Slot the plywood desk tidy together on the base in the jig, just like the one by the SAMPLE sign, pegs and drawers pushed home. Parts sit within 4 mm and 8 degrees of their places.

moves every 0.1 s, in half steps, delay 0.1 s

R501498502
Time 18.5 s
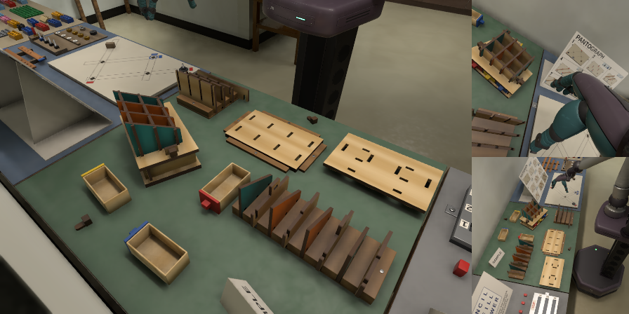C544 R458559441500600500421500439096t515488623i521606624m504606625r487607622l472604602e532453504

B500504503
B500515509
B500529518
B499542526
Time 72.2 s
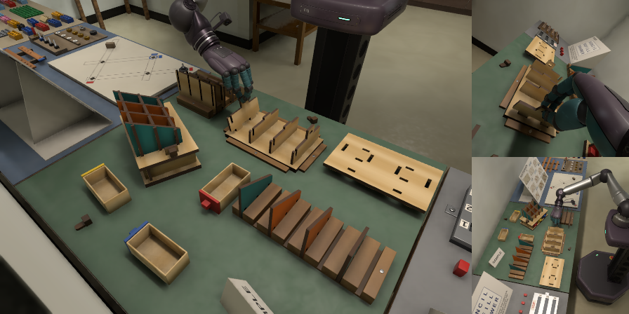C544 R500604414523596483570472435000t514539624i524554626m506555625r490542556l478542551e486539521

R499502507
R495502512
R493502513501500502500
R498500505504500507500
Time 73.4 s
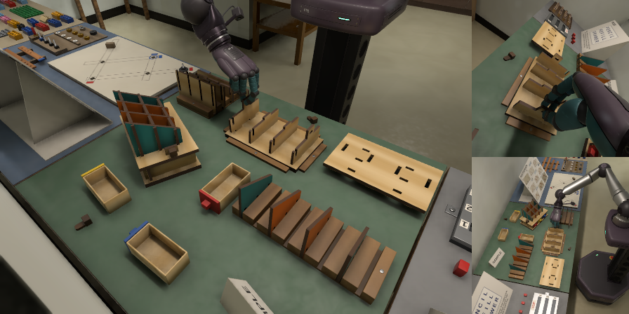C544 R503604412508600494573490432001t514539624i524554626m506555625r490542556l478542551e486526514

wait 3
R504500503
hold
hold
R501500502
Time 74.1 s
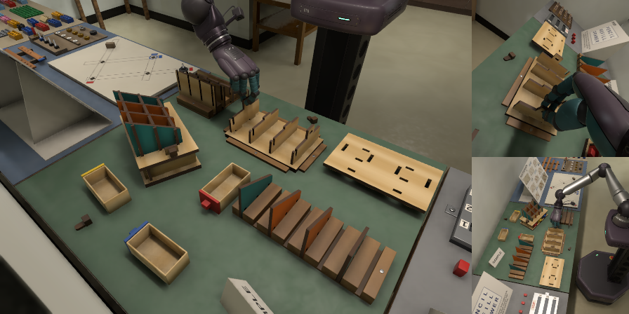C544 R503604412508600494573491432001t514539624i524554626m506555625r490542556l478542551e486526514

hold
hold
R507504496505500504500
R511510494509502509500t503516494i498492497m499493497r500501500
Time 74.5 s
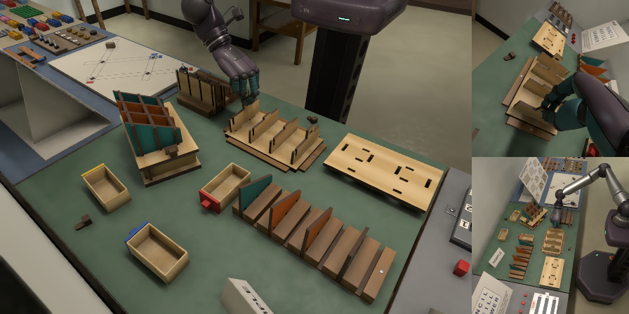C544 R503605412508600495573491432001t514539624i524554626m506555625r490542556l478542551e486526514

R512510493507502510500t501505498i499497499m500498499
Rt500499500i500501500m500501500r500499500
Rt500497500i500503500m500503500r500499500
Rt500496500i500505500m500505500
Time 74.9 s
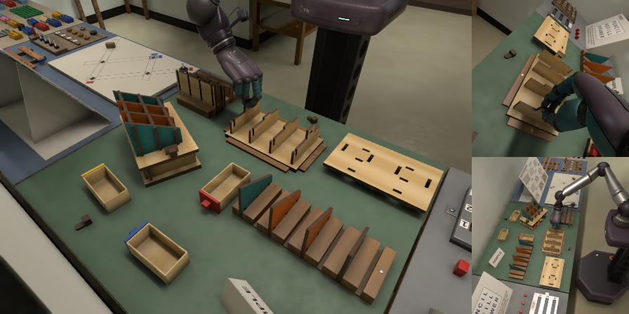C544 R504606412503600498572496431003t514537624i524555626m506556625r490542556l478542551e486523511

hold
Ri500504500m500502500r500499502l500499501
Rt501499500r500499504l501497503
Rl500499504
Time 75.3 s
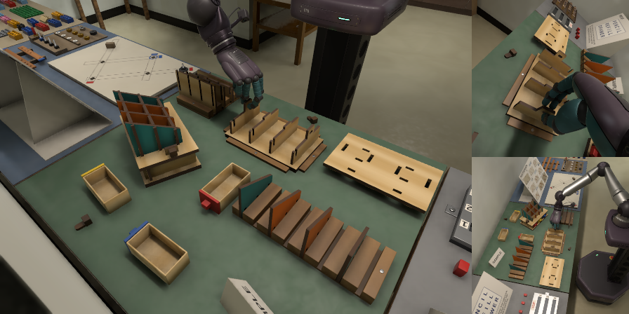C544 R504606412503600498572496431011t514534624i524560626m506560625r490541557l478541551e486523511

Rr500500506l500499503
Rr500500505l500501504
Rr500500504l501499504
Rl501499504
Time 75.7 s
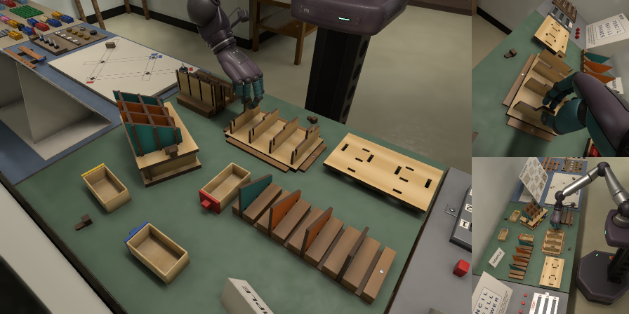C544 R504606412503600498572496431012t515534624i524561626m506560625r490540564l478540556e486523511

Rr500500502
hold
R501496502e498506501
R501482502e500498504
R500468504500504500500
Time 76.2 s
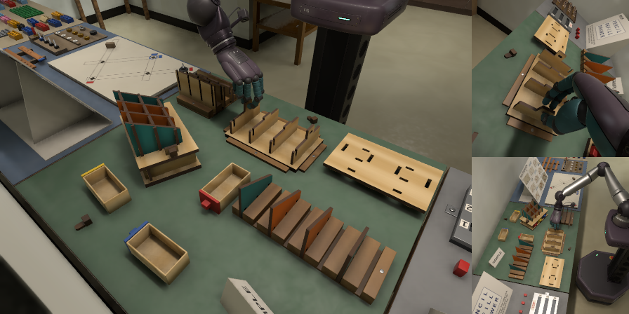C544 R504606412503600498572496431012t515534624i524561626m506560625r490540566l479539559e486523511

R494456519498516496500
R486452534494534494500
R478456557489552492500
R472464571486568491500
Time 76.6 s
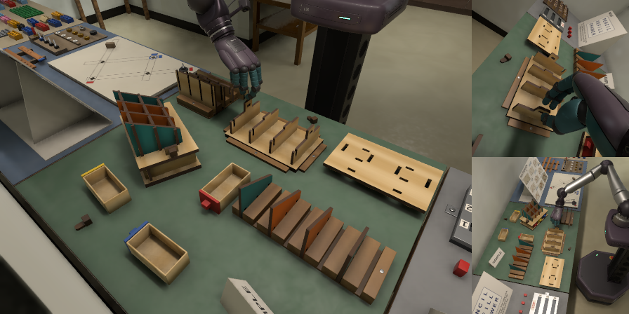C544 R503600413504600497567495426012t515534624i524561626m506560625r490540566l479539560e487520516

R469474582483578493500
R467482587483582493500
R467490587479584495500
R469496587478584498500
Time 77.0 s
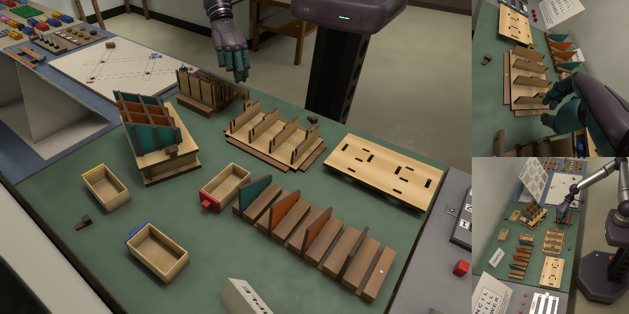C544 R497595427505599485528484405012t515534624i524561626m506560625r490540566l479539560e496513536

R470502588479584500500
R471508587480584501500
R471516586480584504500
R471524583480584506500
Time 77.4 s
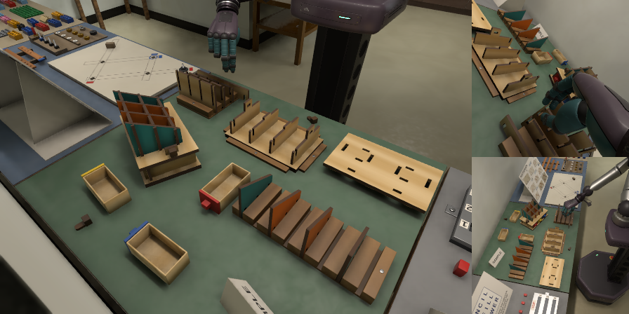C544 R492596440496596474483473405012t515534624i524561626m506560625r490540566l479539560e510504550

R473538578482576509500
R476548569487568509500
R482554552493548508500
R490550532496530505500
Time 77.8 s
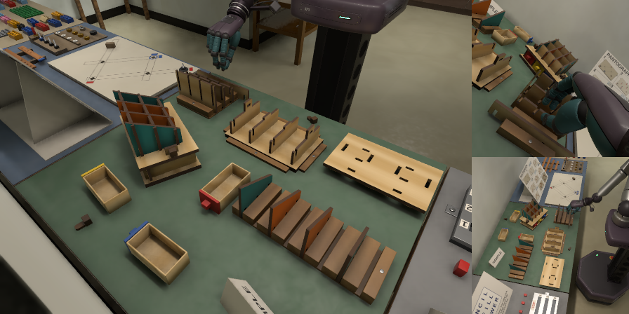C544 R487602452480593469448463423012t515533624i524561626m506560625r490540566l479539560e514500552

R497536515499514503500
hold
hold
hold
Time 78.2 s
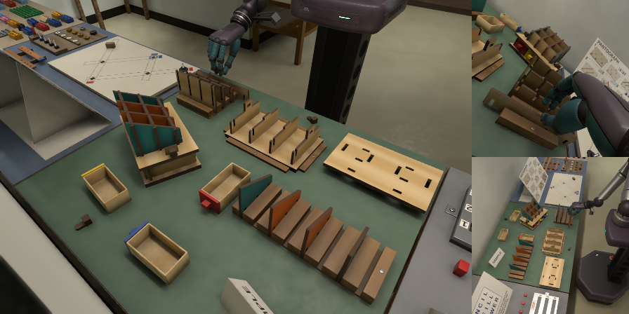C544 R486607455476592470442462428012t515533624i524561626m506560625r490540566l479539560e511506552

hold
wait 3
R499498498
hold
hold
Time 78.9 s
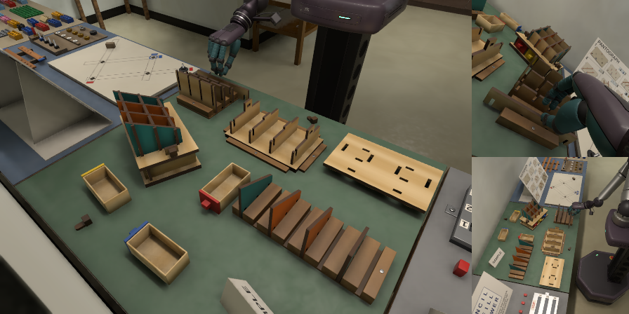C544 R486607455476592470442462428012t515533624i524561626m506560625r490540566l479539560e511506552

hold
hold
R500516500500502500500
R500532500502502499500
R500542500
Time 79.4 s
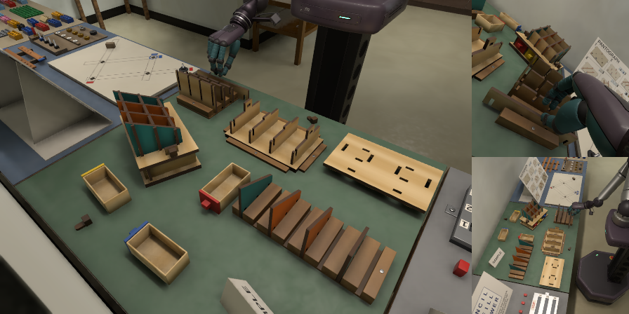C544 R486608455476592470441462429012t515533624i524561626m506560625r490540566l479539560e510506552

R500542500
R500530500
hold
hold
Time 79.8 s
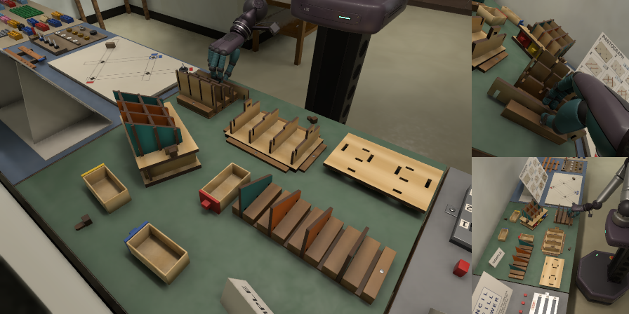C544 R485614455476593471441463429012t515534624i524561626m506560625r490540566l479539560e507512551

R502502499t500504500i500494500m500495500
hold
Rt500504500i500493499m500495500
Rt500499500i500494499
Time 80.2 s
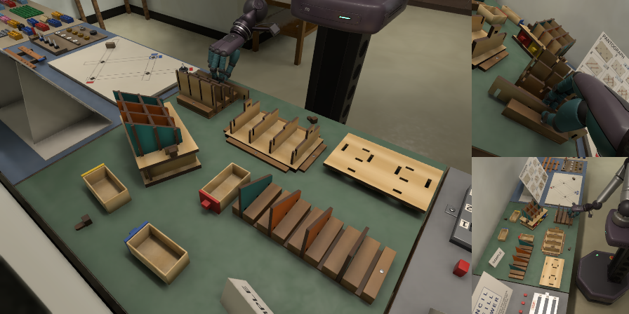C544 R485615455476593471441463429005t515537624i524557626m506557625r490540566l479539560e507513551

Rt501506498i499495498m500497498r500500499l500500499
Rt502514495i498493497m500494496r500500497l500500498
Rt503520492i497491496m499492495l501500497
Rm499493496r500500497
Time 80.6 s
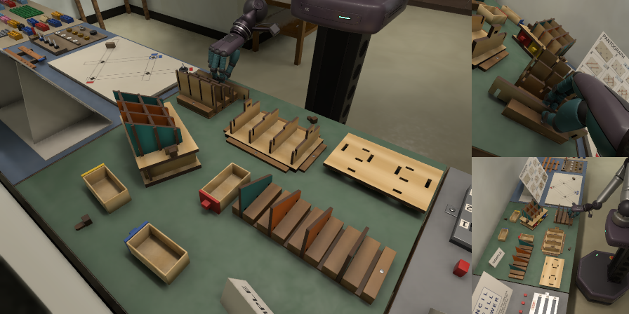C544 R485615455476593471441463429002t515537624i524554625m506555624r490540564l479539558e507513551

Rr500500497l501501497
hold
Rm500492496r500500497l500500498
Rr499500497l500500498
hold
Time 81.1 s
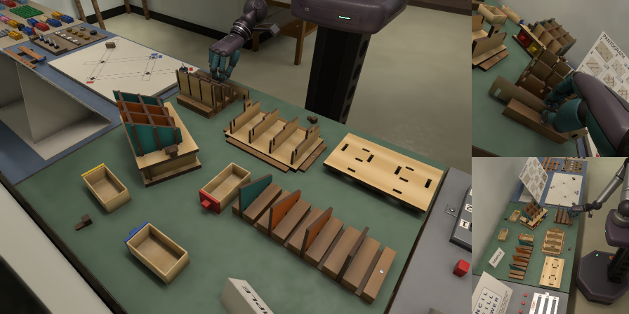C544 R485615454476593471441463429001t515538623i523554625m506555624r491540561l479540555e507513551

R500496500t502518493r500501498l500501498
R500478500
R500456500e522458502
R502424499r499501499l500501499e538424500
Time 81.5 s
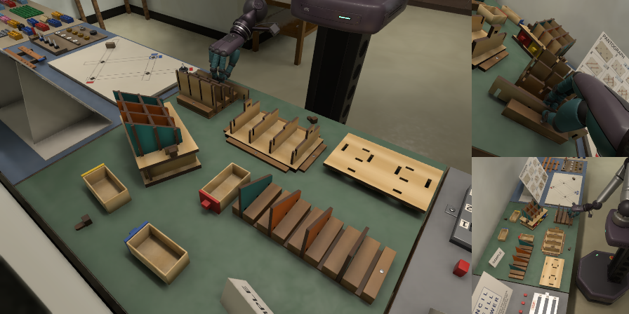C544 R485615455476593471441463429001t515538623i523554625m506555624r490541558l479540553e507512551

R502400499
R502384499
R504380500m500493497r500501499l500501499
R504396500
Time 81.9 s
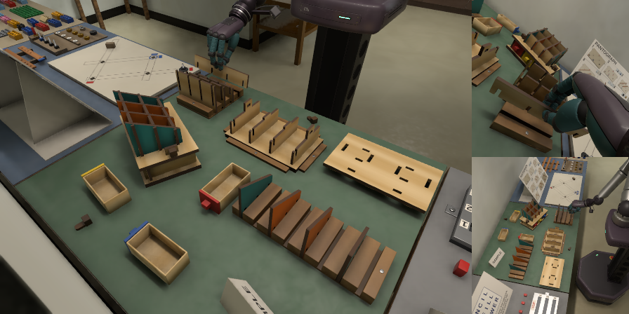C544 R485600454476593471441463429001t514538623i523554625m506555624r490542557l478541552e514498550

R504418500
R504450500
hold
hold
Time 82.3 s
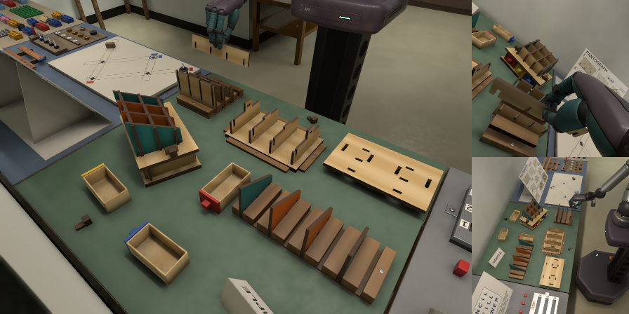C544 R485586455476593471441463429001t514539623i523554625m507555625r490542556l478542551e526483548

R500498500
hold
hold
B503503500
B511510500
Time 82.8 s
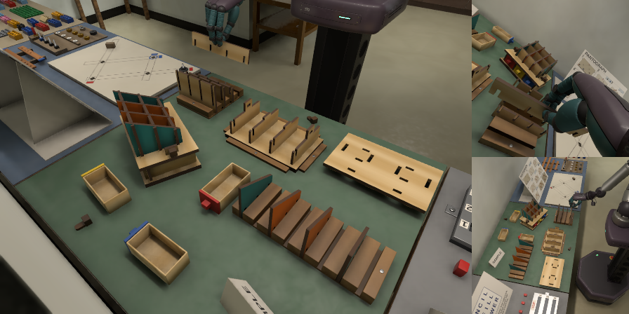C544 R485585454476593471441463429001t514539623i523554625m507555625r490542556l478542551e527482548

B523521500
B534530500
B541536500
B542538501
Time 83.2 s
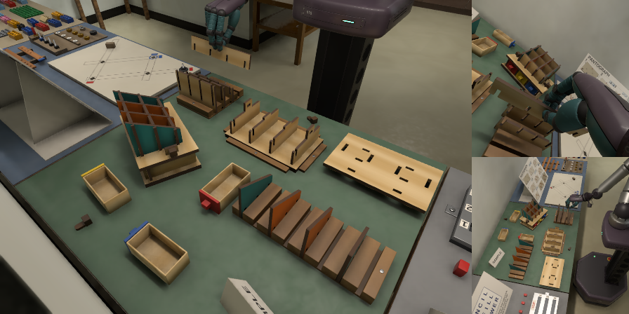C544 R486585443476593471441462429001t514539623i523554625m507555625r490542556l478542551e528482537

B539536501
B533529500
B523520500
B511510500
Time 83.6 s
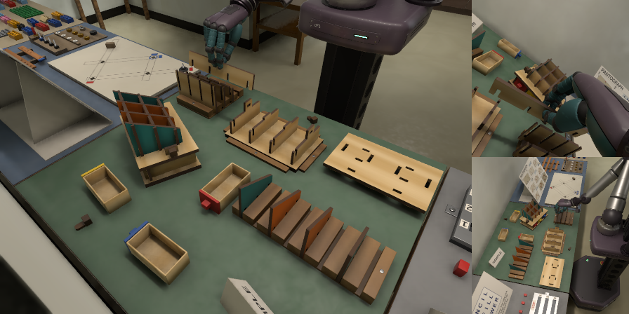C544 R487585420476593471441463428001t514539623i523554625m507555625r490542556l478542551e529482514

hold
hold
hold
hold
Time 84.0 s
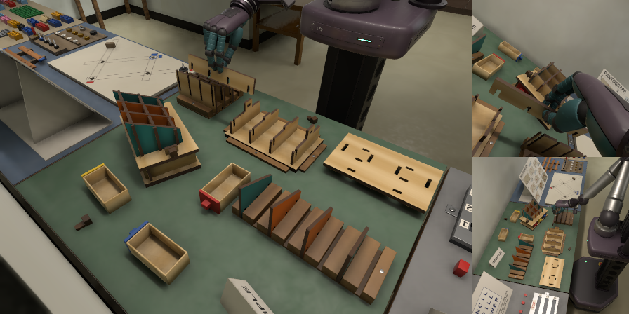C544 R487585417476593471441463429001t514539623i523554625m507555625r490542556l478542551e529482511

hold
hold
hold
R513502486502500499500
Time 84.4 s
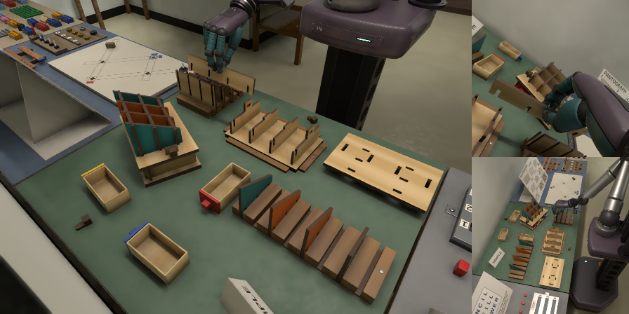C544 R487585417476593471441463428001t514539623i523554625m507555625r490542556l478542551e529482511

R526506468504500495500
R547514439508500494500
R563522415511500492500e434462363
R580532394515500490500e422472335
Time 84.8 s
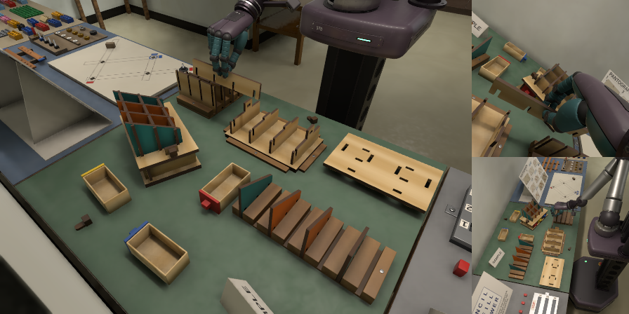C544 R491586411479594473440466428001t514539623i523554625m507555625r490542556l478542551e525480504

R590540387517500489500e420488318
R589550390517500489500e422508317
R581556401517500489500
R563556426
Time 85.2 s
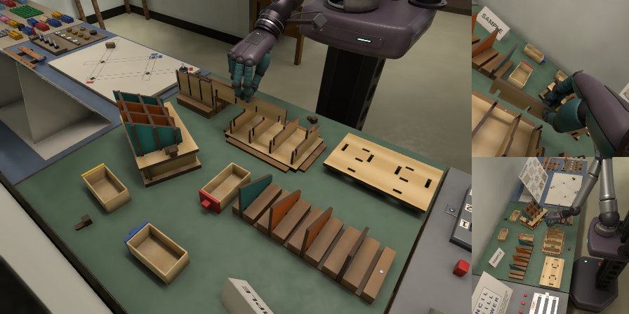C544 R505593394485597481438475425001t514539623i523554625m507555625r490542556l478542551e512477477

R543552453508498494500
R524536476
R511520492
hold
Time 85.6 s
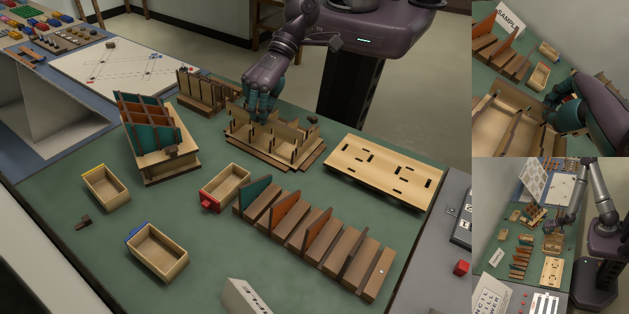C544 R511601386488598485438481424001t514539623i523554625m507555625r490542556l478542551e504483460

Rt504518493m499492496r500501500
hold
hold
hold
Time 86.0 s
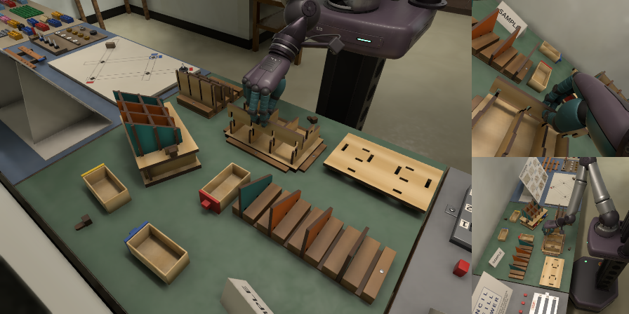C544 R512602386488598485438481424001t515539623i523554625m507555624r490543556l478542551e503485459

hold
R500498504
hold
hold
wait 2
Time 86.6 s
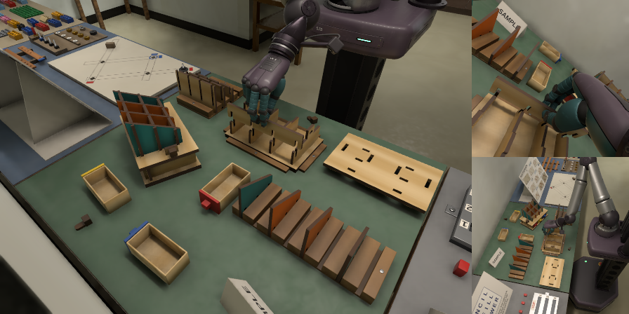C544 R512601386488598485438481424001t515539624i523554625m507555624r490543556l478542551e503485459

R501500502
R501504502496502502500
R503510501495502503500
R504514503495502503500
R504514503494502506500
R504514503
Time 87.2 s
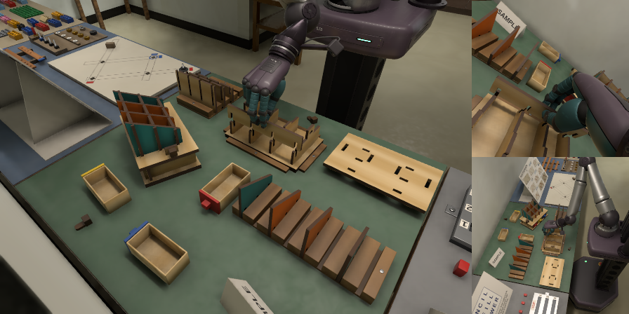C544 R512603386487598484438479425001t515539624i523554625m507555624r490543556l478542551e501487459

R504514503
R503514501
R501516502
R501516502
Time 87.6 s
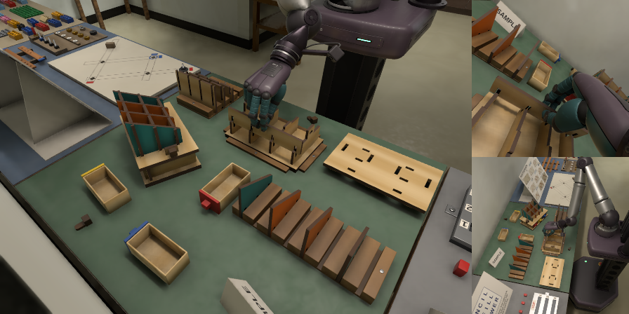C544 R512605386485597482438477425001t515539624i523554625m507555624r490543556l478542551e498492458

R501514502e488522502
R500510500e488518504
R500508500t502518493i499492497m499493497e490514503
R503506501
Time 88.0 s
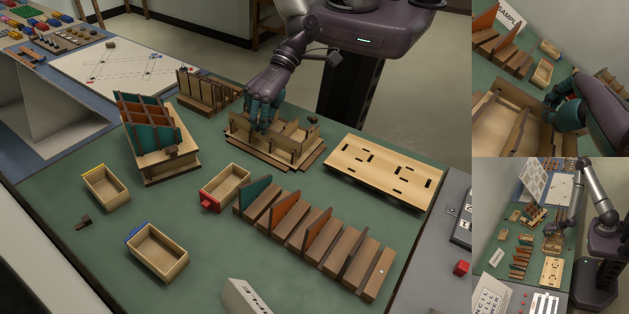C544 R512608386485597482438477425001t515539624i523554625m507555624r490543556l478542551e496495458

R504506503
R504508503
R501510502
R501514502
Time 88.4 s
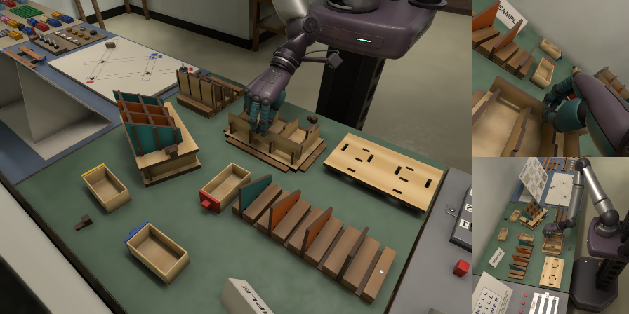C544 R512609386485597482438477426001t515539623i524554625m506555625r490543556l478542551e495497457

R501514502
R501514502
R501512502
hold
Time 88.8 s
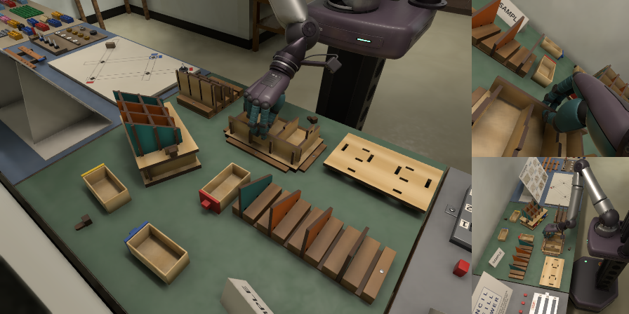C544 R512611386485597482438477425001t515539623i524554625m506555625r490543556l478542551e494500457

hold
hold
hold
R503502501
R503506501t502514495i499494498m499495498
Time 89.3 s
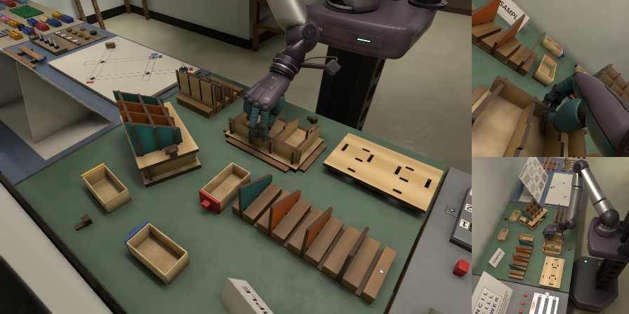C544 R512612386485597482437477426001t515539623i524554625m506555625r490543556l478542551e493501456

Rt500505498i500498499m500498499
Rt500499500i500501500m500501500
Rt500497500i500503500m500503500
Rt500497500i500503500m500503500
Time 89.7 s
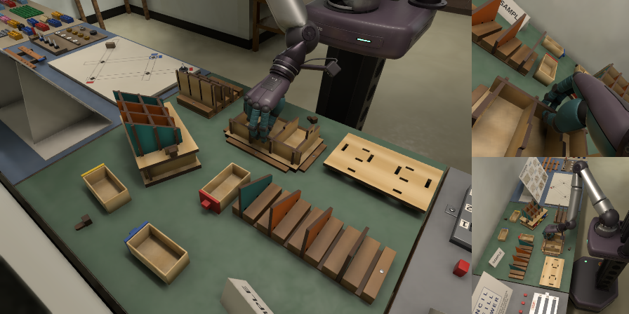C544 R512613386485597482438477426004t515537624i525556626m506556625r490543556l478542551e492502456

hold
Rt500499500i500503500r500499502l500499501
Rt500499500i499502500m500501500r500498503l500498504
Rt500499501m500501500r500497505l501498506
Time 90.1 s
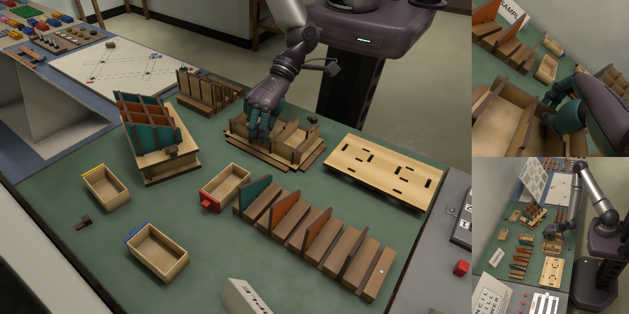C544 R512613386485597482438477425009t515535624i525559625m506559625r490542557l478542551e492502456

Rr500499506l500499504
Rr500499504l500500502
Rm500501500r500500504l500500502
Rr500500502
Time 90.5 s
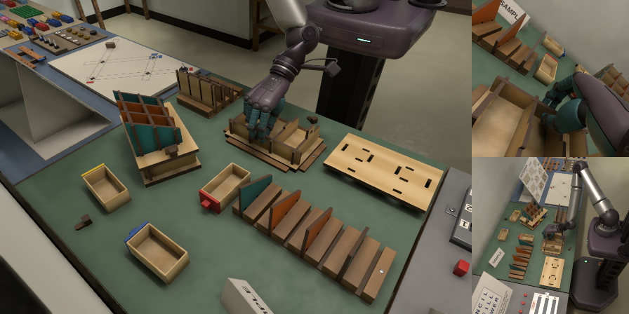C544 R512613386485597482438477425011t514534625i524560626m506560625r490540564l478540557e492502456

Rr500500502
Rl501500501
R501496502t501497500i500503500m500503501r500500501
R501484502
R499466498i500503500m500502500l500499501
R489446483
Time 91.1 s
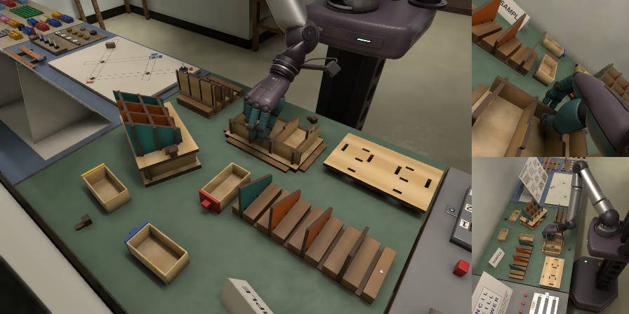C544 R512613386485597482437477426015t515532625i524562625m506563626r490540566l479540558e493502456

R477432465502500499500t500499500e548416502
R457434435e552418486
R440442407504500498500e547434469
R426460385504500498500e534460448
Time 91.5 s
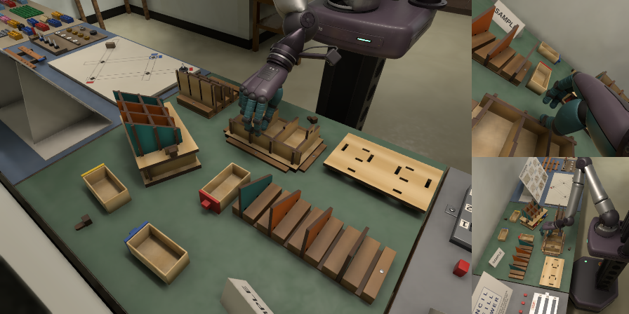C544 R508604381485597483437477425017t515530625i524563625m506563625r490540566l478539559e499490456

R420476375503498496500e520484435
R417494372503498496500e507508424
R416510375503498496500e499524417
R424524386e493540418
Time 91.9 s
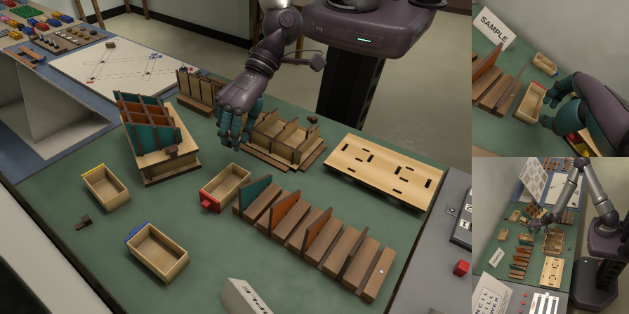C544 R496600363487598485437480425018t515530625i524563626m506563625r490540566l478539559e503486447

R434534401502500499500e489548424
R454538429502500499500
R470538457
R485528481
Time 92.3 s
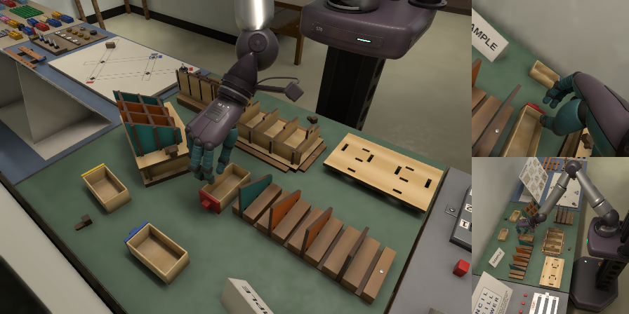C544 R485604346489598486437482424018t515530625i524563626m506563625r490540566l478539559e502492434

hold
hold
hold
hold
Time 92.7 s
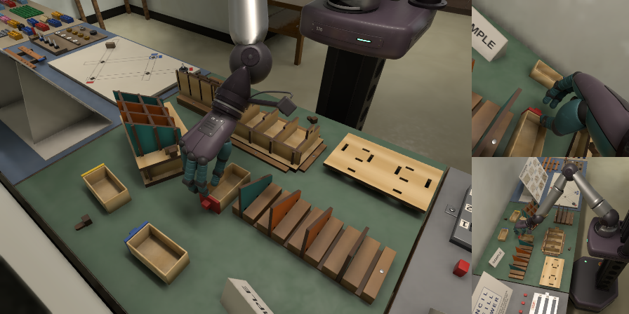C544 R483608343489599487437483424018t515530625i524563626m506563625r490540566l478539559e501496432

hold
R498514501
R498530501
R499542503500498500500
R501542502
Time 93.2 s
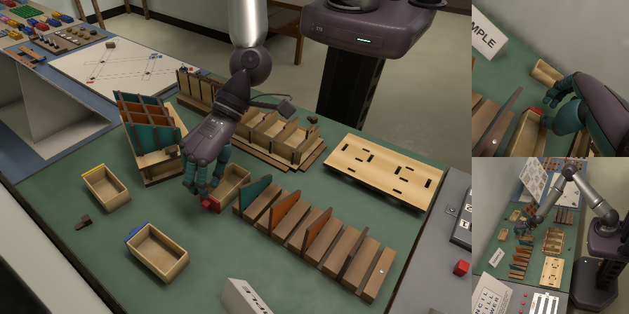C544 R483610343489598487437483424018t515530625i524563626m506563625r490540566l478539559e500497431

R501530502
R501516502
hold
Rt500506500i500495500m500495500
